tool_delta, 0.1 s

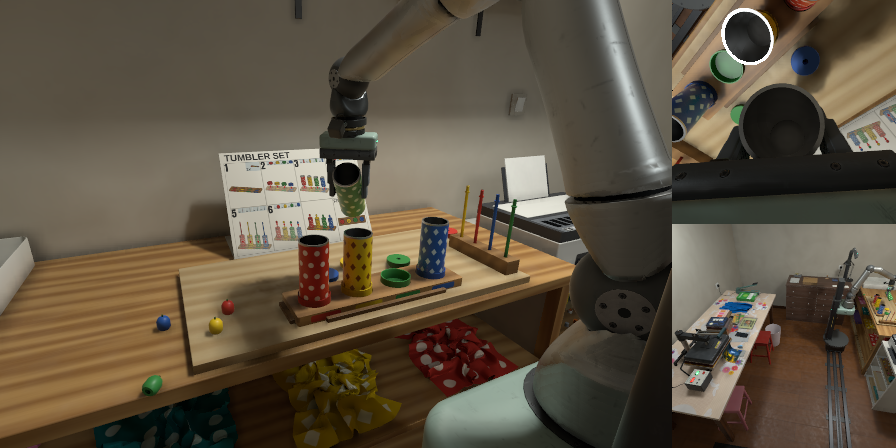R 28 190 767, 2 100 9, -98 0 20, 57. Base. Camera 419, 0 33 95, 100 -1 0

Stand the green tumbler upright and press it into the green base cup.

R502492503499506495490 B500500500
